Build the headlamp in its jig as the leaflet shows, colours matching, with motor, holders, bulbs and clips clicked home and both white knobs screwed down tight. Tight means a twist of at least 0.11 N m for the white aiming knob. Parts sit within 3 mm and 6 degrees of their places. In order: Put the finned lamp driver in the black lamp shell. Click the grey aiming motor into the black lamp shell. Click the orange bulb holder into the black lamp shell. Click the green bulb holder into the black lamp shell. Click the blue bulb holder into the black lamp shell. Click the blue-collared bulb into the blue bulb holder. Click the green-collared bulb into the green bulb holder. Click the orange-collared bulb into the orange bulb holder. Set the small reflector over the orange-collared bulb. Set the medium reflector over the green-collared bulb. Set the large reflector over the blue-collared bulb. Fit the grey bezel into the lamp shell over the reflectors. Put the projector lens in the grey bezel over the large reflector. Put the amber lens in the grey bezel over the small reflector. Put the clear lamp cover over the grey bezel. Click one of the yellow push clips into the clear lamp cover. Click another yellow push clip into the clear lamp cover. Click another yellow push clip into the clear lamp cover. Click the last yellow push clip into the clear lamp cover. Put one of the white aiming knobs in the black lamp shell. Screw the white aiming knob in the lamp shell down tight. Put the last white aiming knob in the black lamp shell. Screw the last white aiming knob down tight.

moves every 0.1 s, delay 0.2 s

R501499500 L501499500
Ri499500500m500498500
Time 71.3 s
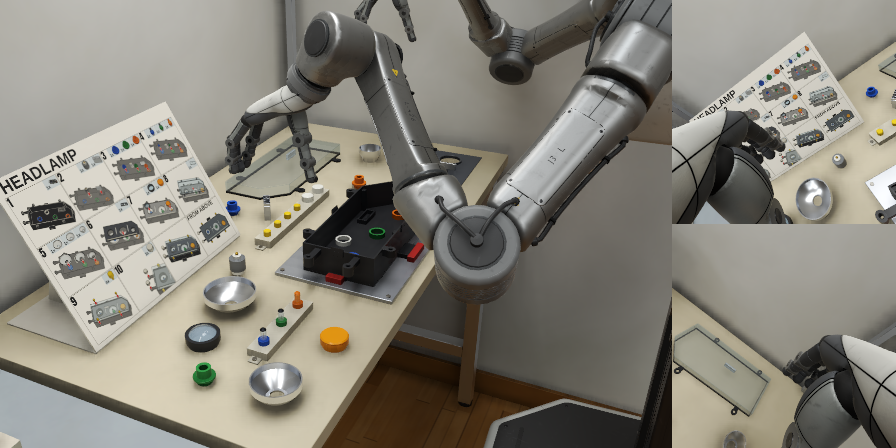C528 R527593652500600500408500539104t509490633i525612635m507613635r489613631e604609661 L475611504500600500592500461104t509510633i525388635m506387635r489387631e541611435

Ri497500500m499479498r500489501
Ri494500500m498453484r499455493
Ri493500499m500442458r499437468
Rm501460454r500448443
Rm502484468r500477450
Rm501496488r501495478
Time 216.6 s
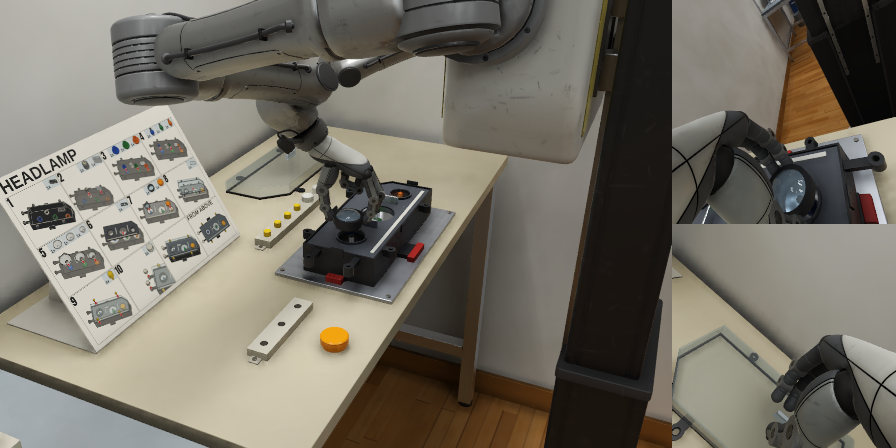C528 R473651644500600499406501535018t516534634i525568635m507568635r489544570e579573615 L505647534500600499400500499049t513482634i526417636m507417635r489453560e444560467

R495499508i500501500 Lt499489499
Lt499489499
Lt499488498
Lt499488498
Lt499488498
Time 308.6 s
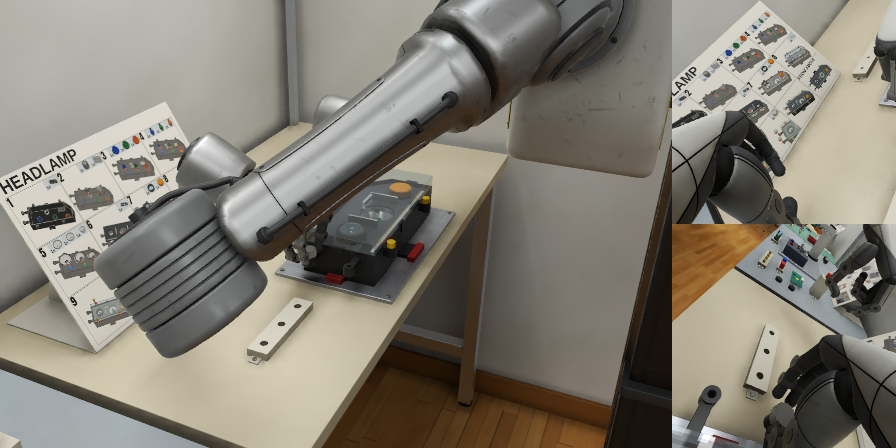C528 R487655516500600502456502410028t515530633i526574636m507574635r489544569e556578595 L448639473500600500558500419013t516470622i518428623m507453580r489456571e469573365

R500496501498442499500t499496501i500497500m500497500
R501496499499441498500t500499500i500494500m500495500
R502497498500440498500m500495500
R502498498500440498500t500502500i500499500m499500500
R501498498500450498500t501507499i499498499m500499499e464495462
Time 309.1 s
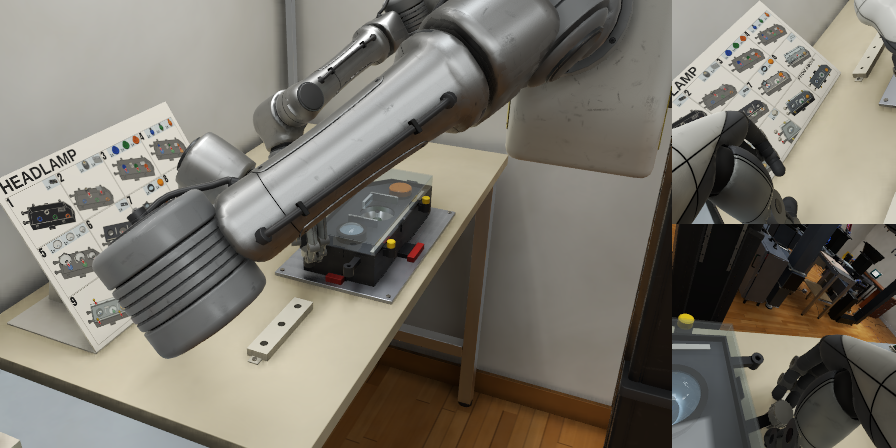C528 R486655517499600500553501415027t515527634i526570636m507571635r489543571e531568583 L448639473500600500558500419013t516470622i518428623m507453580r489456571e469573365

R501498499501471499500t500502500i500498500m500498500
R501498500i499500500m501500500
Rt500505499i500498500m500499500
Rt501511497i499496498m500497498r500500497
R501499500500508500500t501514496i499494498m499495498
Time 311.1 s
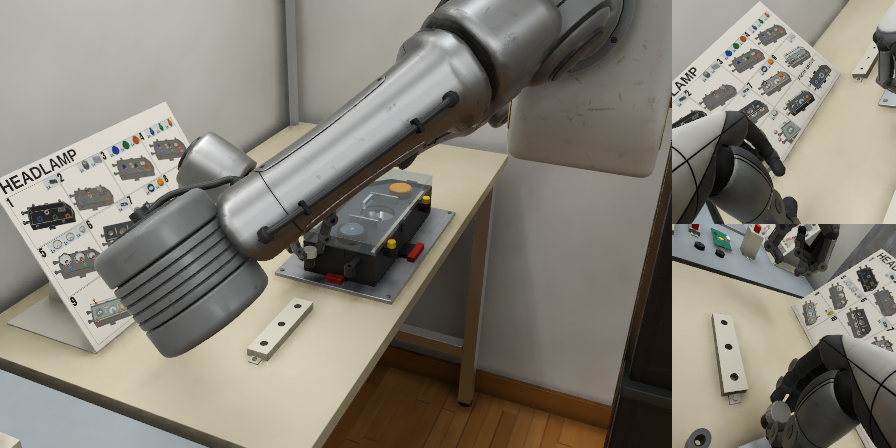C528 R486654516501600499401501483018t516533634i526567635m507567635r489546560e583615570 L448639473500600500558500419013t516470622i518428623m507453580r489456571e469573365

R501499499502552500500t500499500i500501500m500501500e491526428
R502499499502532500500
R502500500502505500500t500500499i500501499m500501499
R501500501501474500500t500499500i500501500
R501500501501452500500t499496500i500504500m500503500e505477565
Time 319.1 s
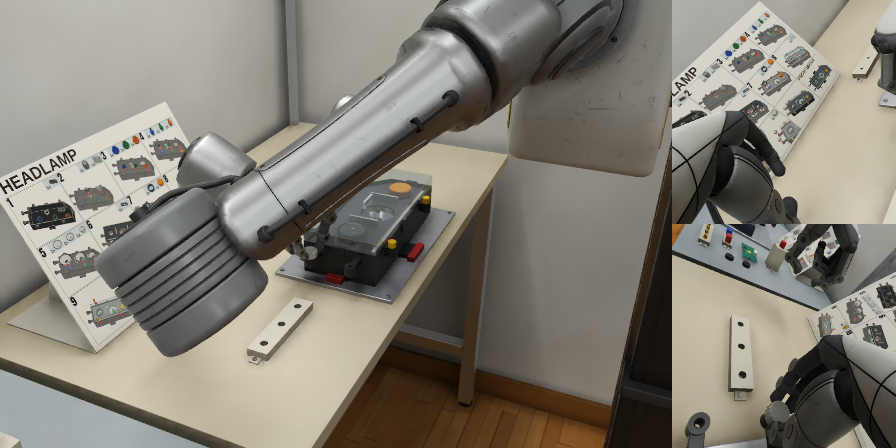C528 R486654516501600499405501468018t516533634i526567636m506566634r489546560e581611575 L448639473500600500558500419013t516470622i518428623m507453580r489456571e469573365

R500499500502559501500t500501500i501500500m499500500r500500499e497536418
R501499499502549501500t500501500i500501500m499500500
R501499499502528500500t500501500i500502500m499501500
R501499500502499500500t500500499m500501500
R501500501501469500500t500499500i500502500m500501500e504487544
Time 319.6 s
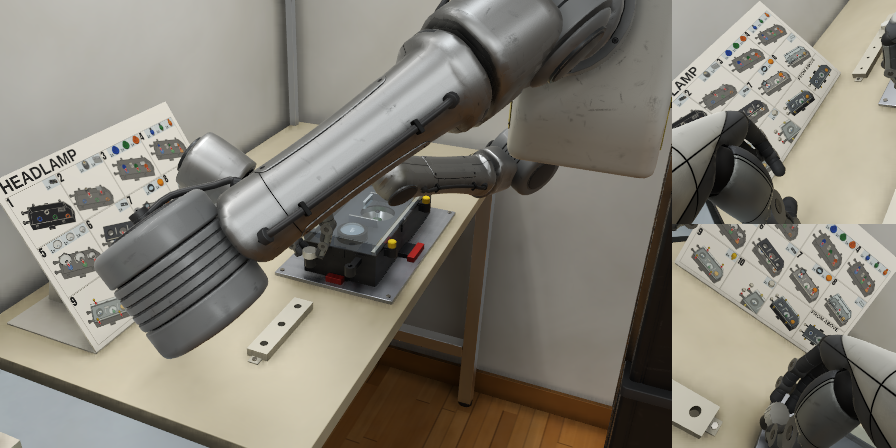C528 R486654516500600498418501557020t515531634i526568635m506567635r489546560e583627541 L448639473500600500558500419013t516470622i518428623m507453580r489456571e469573365

R502500502500449500500t499496500i500505500m500505500
R502499502500442500500t499495500i500506500m501506500r500498505
R501498501499441500500t499497500i500504500r500499507e488453578
R501498500499441500500r500500507
R501498500498441500500t500501500r500499506
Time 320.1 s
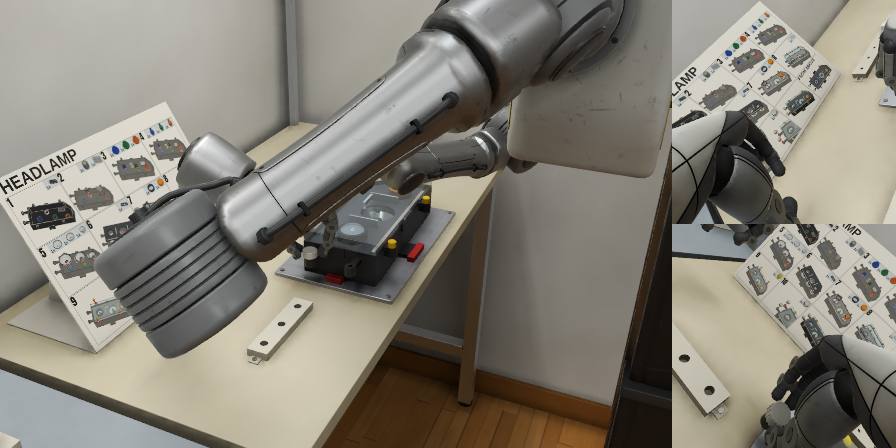C528 R486655516501600501400501493031t515527634i526574635m506573635r489545562e582614571 L448639474500600500558500419013t516470622i518428623m507453580r489456571e469573365

R501498500498441500500r500498505
R500497502497441499500
R500497503498442499500e431425522
R499497504499442499500
R500497502499442499500t499496500
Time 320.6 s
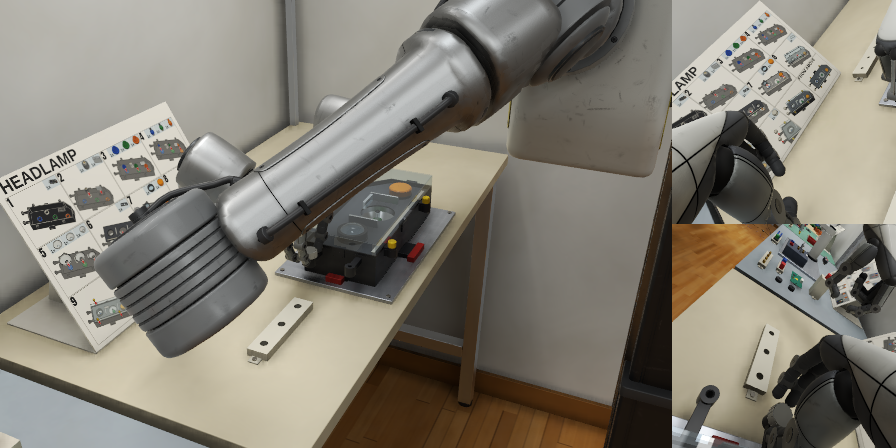C528 R486655516500600502456501410028t515530634i526574635m507574635r489543571e556579595 L448639473500600500558500419013t516470622i518428623m507453580r489456571e469573365

R501496500498441498500t500498500i500497500m500498500
R502497499498441498500t500499500i500495500m500496500
R501497498499441498500
R501497498500440499500t500499500i500496500m500496500
R500498498501451499500t500501500i499500500m500501500
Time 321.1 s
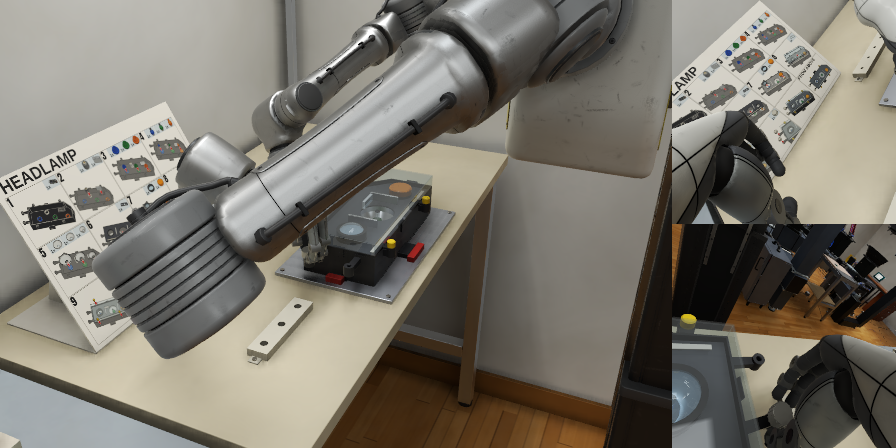C528 R487655517499600500554500416027t515528634i526570635m507571635r489543571e531569583 L448639473500600500558500419013t516470622i518428623m507453580r489456571e469573365

R500498499501473499500t500506499i499498499m500499499r500501499
Rt500502500i500499500m500498500r500501500
R502499501t501504501m500497501
Rt500501500i500501500m500501500r500500501
R502500500501510500500t501507498i499497499m500499499r500500499e503499504
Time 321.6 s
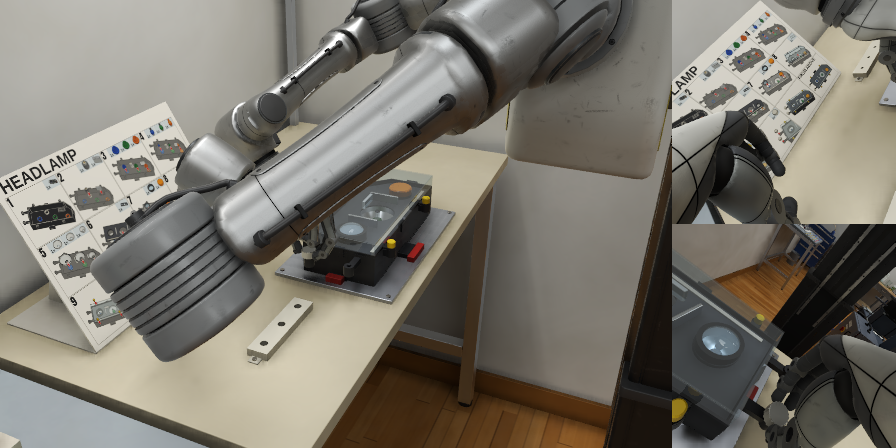C528 R486654516500600499590500457022t515530634i526568635m507569635r489544571e522568574 L448639473500600500558500419013t516470622i518428623m507453580r489456571e469573365

R502500500501532500500t501512496i499495498m500496498r500500497
R502500501500550500500t501514496i499494498e532504532
R502499502499558501500t501513497m500496499r500500497
R503499502499559501500t501512497i499494499r500500497
R503499501499559501500t501512497r500500497
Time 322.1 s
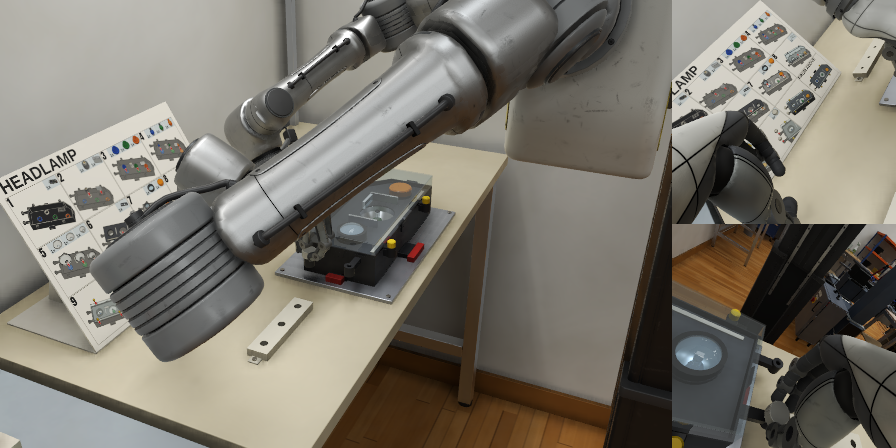C528 R486654516500600501560501420018t516533633i525567635m507566634r489544568e533569584 L447639473500600500558500419013t516470622i518428623m507453580r489456571e469573365

R503500500499559501500t500511497i499493498r500501497
R503499499499557501500t500511497i499492498r500501497e559536515
R503499499499556501500t500511497r500501497
R503499499499558502500t500511497i499493498r500501497e567571481
R502499499500559502500t500512497
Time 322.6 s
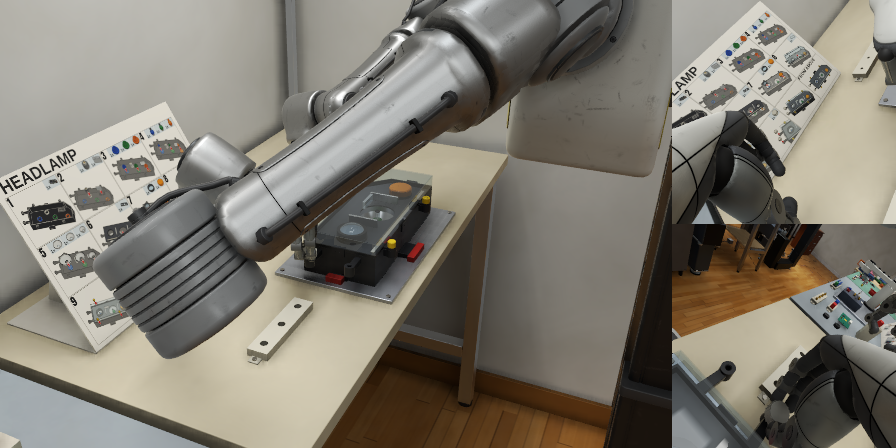C528 R486654516501600501472502404018t516533634i525567635m507566634r489545564e553576595 L448639473500600500558500419013t516470622i518428623m507453580r489456571e469573365

R502499499500560502500t500512497r500501498
R501499499501560502500t500512497
R501499499501559502500t500512497
R501499499501559501500t500507498i499496499m500498499
R501499499501559501500t500501500i500499500m500499500
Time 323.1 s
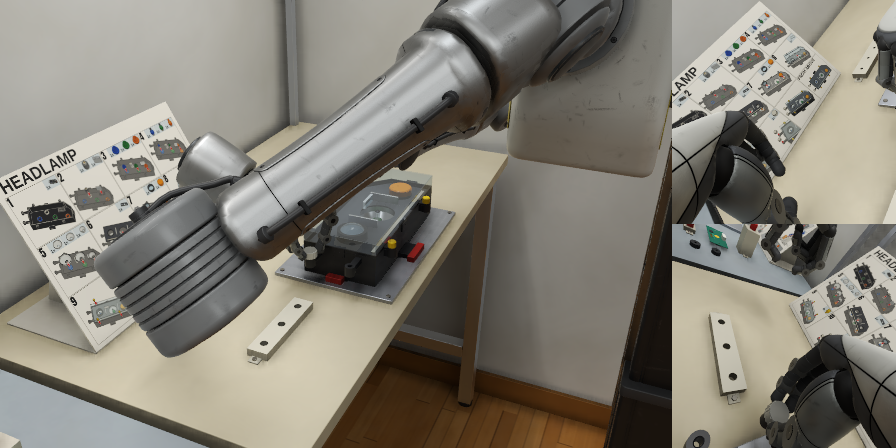C528 R486654516501600499401501486018t516533634i526567635m507566634r489546560e583616568 L448639473500600500558500419013t516470622i518428623m507453580r489456571e469573365

R501499499502551500500t500500499i500501500m500501500e490524430
R501499499502530500500t500500499i500501500
R500499500502502500500i500501500m500501500
R501500501501472500500t500499500i500502500m500501500
R501499502501451500500t499496501i500504500m500504500e505476566
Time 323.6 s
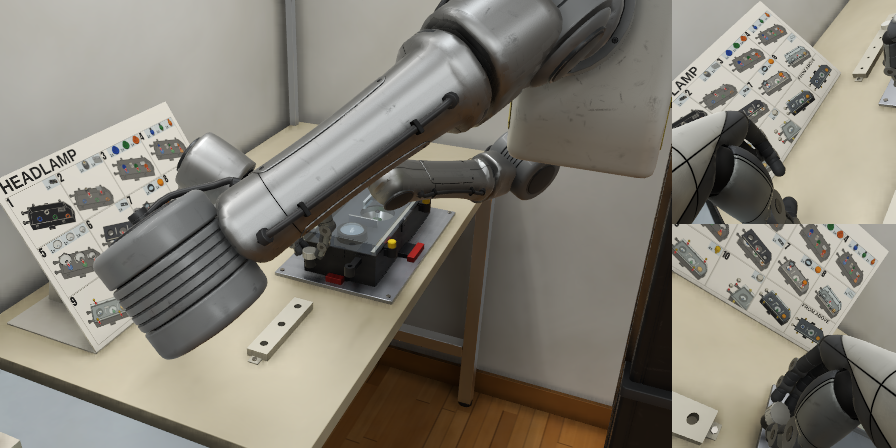C528 R486654516500600499419501559021t515531633i525568635m507568635r489546560e583627543 L448639473500600500558500419013t516470622i518428623m507453580r489456571e469573365

R502499501500443501500i500504500
R501498501499441500500
R501498500498441500500i500502500m500502500r500498505e477443576
R501498500498440500500r500497507
R502498501498441499500r500498508
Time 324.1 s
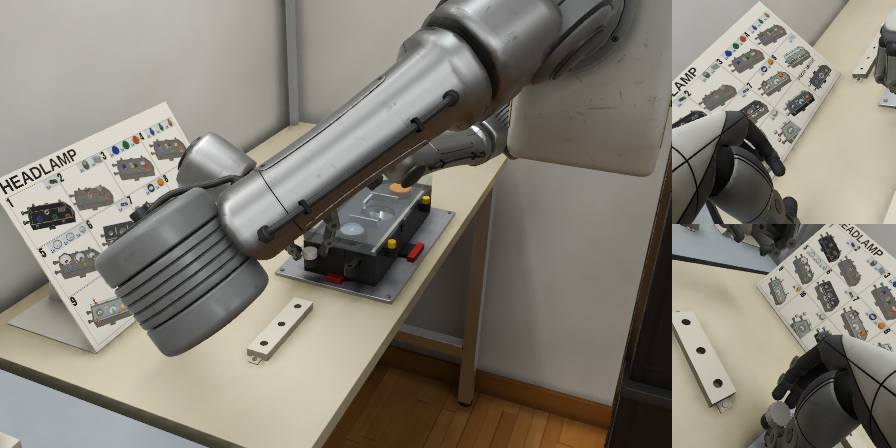C528 R486655516500600502401501485029t515527634i526573635m507572635r489546560e582614570 L448639473500600500558500419013t516470622i518428623m507453580r489456571e469573365

R501497501498442499500m500501501r500499506e439422541
R500497502498443499500
R500498503498444499500e435441502
R500497503499444498500
R501497500499442498500t500501500i500498500m500497500r500500501
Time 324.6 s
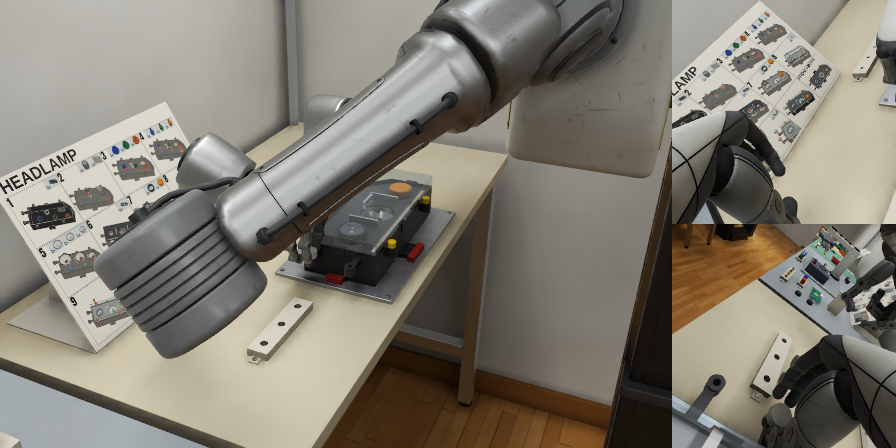C528 R486655516499600502472502404028t515530634i526574635m507574636r489543570e550573595 L448639473500600500558500419013t516470622i518428623m507453580r489456571e469573365

R501496499499441498500t501504500i500495500m500494500
R501497498499441498500
R501498498500441498500t501504500i500495500m500496500
R501498499500447498500t500502499i500500499m500498499
R501498499501468499500t501508498i499498499m500497498r500501498e476495475
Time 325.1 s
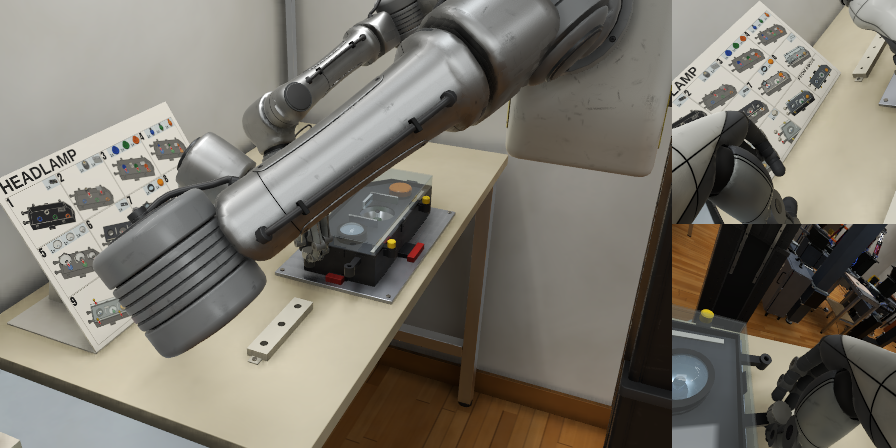C528 R486654516499600500568501426021t516532634i526569635m507569636r489543571e527568579 L448639473500600500558500419013t516470622i518428623m507453580r489456571e469573365

Rt501513496i499496498m499495497r500500497
Rt501512497r500500497
Rt500509497i500496499m500497499r500500497
Rt500507498i500498500m500498499r500500497
R502499500500506500500t500507498r500500497
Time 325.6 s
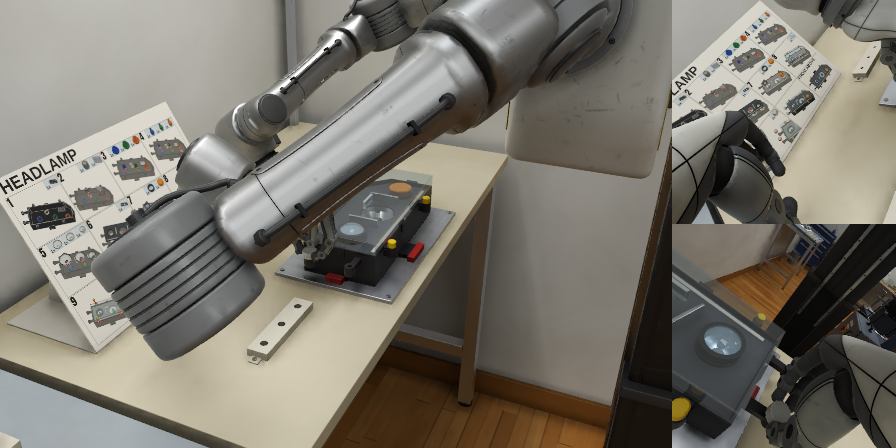C528 R486654516500600500590500457018t516534634i525568634m506567635r489544568e522567573 L448639473500600500558500419013t516470622i518428623m507453580r489456571e469573365

R502499500500527500500t500507498r500501497
R502499500500548500500t500508498i499496499m500497499r500501497e530505531
R503499501499558500500t500509498r500501497
R502499501499559501500t500511497i499495499m500497500r500501497
R502499501500559501500t500513496i499494498m500496499
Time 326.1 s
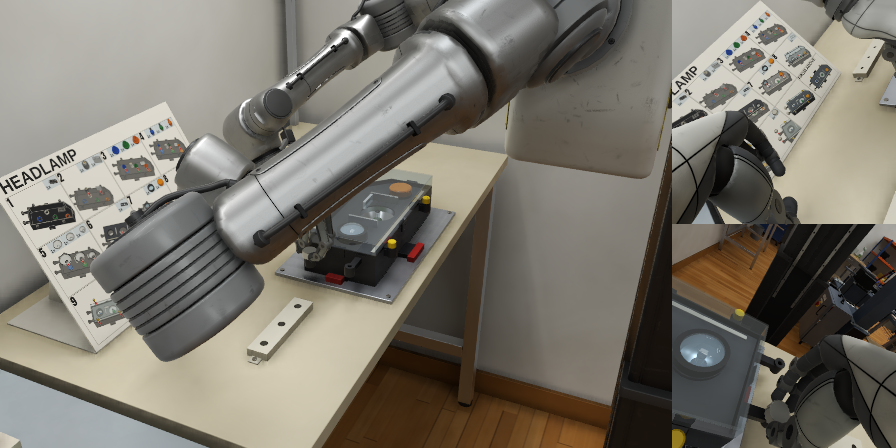C528 R486654516500600501562501422018t516533634i525568635m506567634r489545563e532568584 L448639473500600500558500419013t516470622i518428623m507453580r489456571e469573365

R502500501500558501500t500512496r500501499
R503499500499557501500t500512497i499493498m500495499r500501499e558531518
R503499499498556502500t500512497
R502499498499558502500t500512497m500496499e568570485
R502499498500559502500t500513496
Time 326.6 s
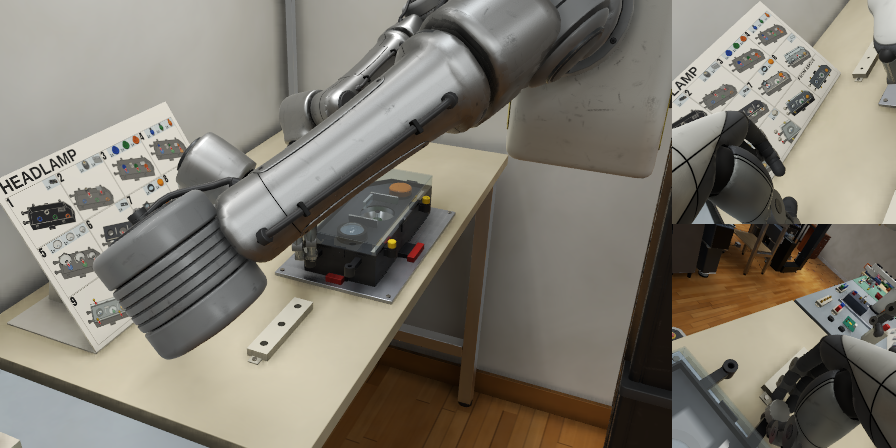C528 R486654516502600502475502403017t516534634i525568635m506567635r489546560e551574595 L448639473500600500558500419013t516470622i518428623m507453580r489456571e469573365

R502499499500559502500t500512497i499495499m500497499
R501499499501559502500t500511497m500498499
R500499499501560502500t499510497
R500499499501560501500t499507498i500497499m500498499
R500499499501559501500t500502500i500499500m500499500e500540419
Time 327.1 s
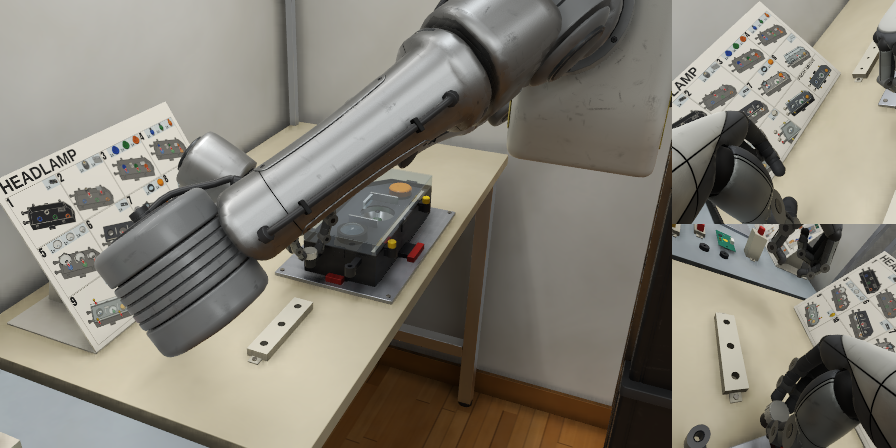C528 R486654516501600499402501481018t516534634i525568635m507566635r489546560e582615570 L448639473500600500558500419013t516470622i518428623m507453580r489456571e469573365

R501499499502554500500t500501500i500501500m500501500
R501499499502534500500t500500499
R501499499502513500500t500500499i500502500m500501500
Ri500502500m500501500
R502499501t500498500i500504500m500504500
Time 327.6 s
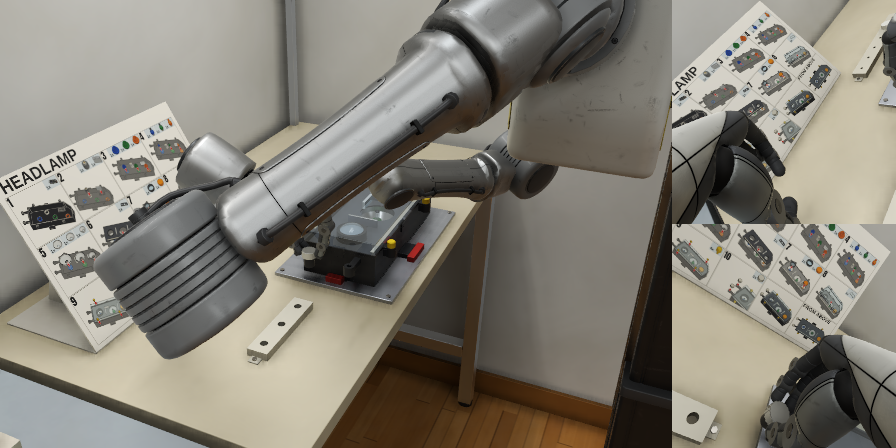C528 R486654516500600499419501559021t515532634i526569635m506568635r489546560e582627542 L448639473500600500558500419013t516470622i518428623m507453580r489456571e469573365

Rt499496500i500504500m500506500r500499504
Rt499496500r500497507
Rr500497507
R501500501t500499500r500499506
R501500502500495500500r500500504
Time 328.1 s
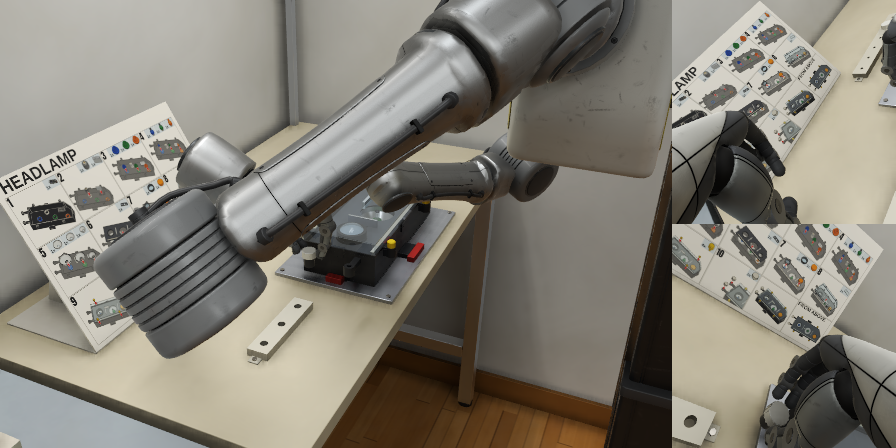C528 R486654516500600500419500559031t515527634i526574635m507574635r489544565e582627542 L448639473500600500558500419013t516470622i518428623m507453580r489456571e469573365

R501500502500476500500r500500503e504489535
R501499501500455500500
R502499501499445500500e502466576
R502499501499443500500
R501498501498442500500
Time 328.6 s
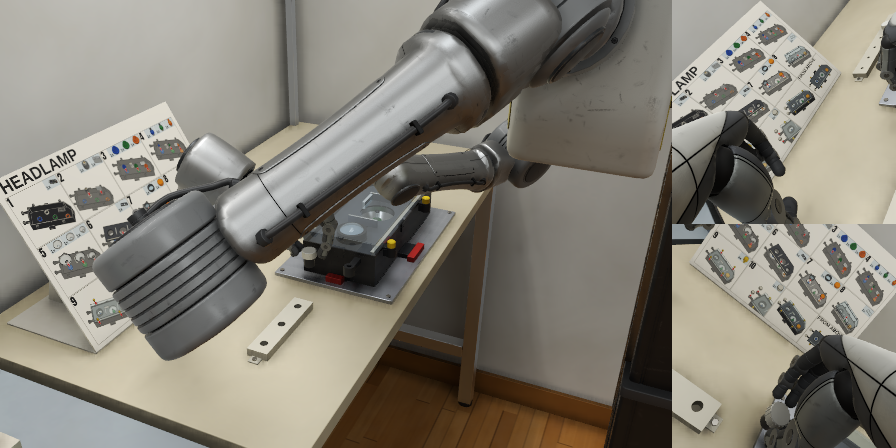C528 R486654516501600501405500531031t515527634i526574635m506574635r489543571e583623554 L448639473500600500558501419013t516470622i518428623m507453580r489456571e469573365

R501498500498442500500
R501498500498442500500
R501498501498443499500t500501500i500498500m500498500
R501498503498445499500t501504500i500495500m500495500
R500498504498445499500t500503501e434432511
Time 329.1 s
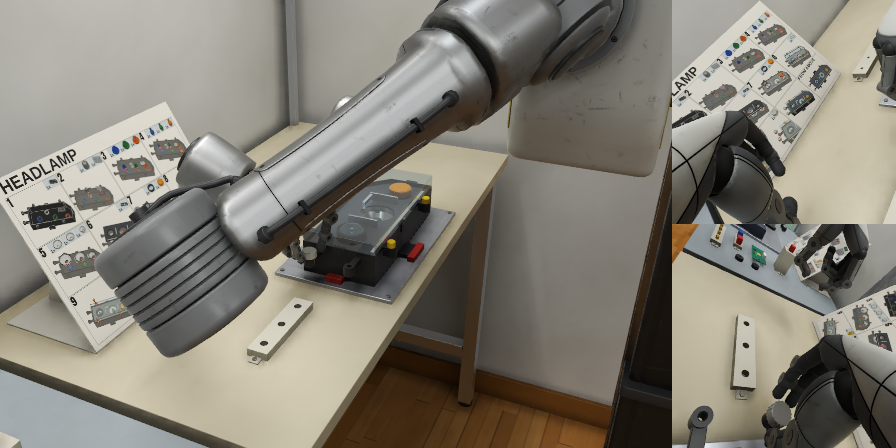C528 R486655516500600502431501427029t515529634i526574635m506574635r489543571e565589592 L448639473500600500558500419013t516470622i518428623m507453580r489456571e469573365

R500498504499444499500t499497501i500495500m500495500e438453492
R500497500498447498500t500498501m500498500
R501496498498465498500t501511497i499494498m500494497r500500499
Rt503525492i498488496m500489495r500500497
R503498500500497499500t503532486i497485494m499486493
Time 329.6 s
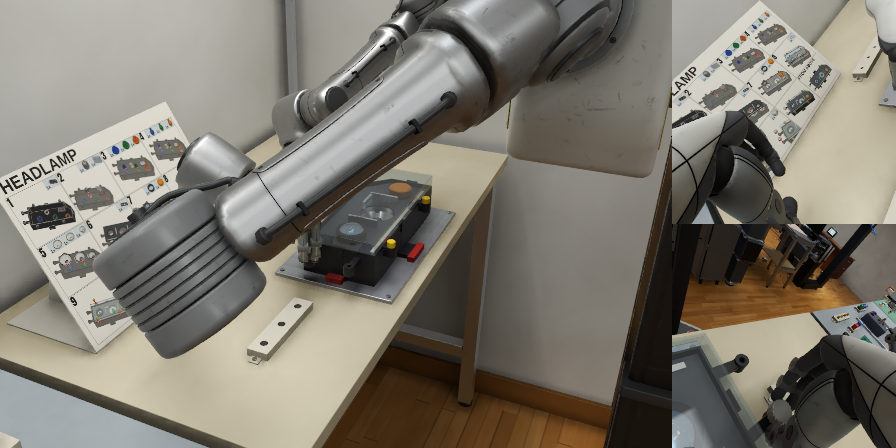C528 R486655516499600500518501402022t515531635i526569636m506569636r489543571e540568591 L448639473500600500558500419013t516470622i518428623m507453580r489456571e469573365

R503498500t502527489i498487495m499488495r500500497
Rt503529488i498485494m500487494r500500497
R501498500500503500500t502528488r500500497
R501498500500520500500t502528488r500501497
R502499501501539500500t502526489i497486495r500501497
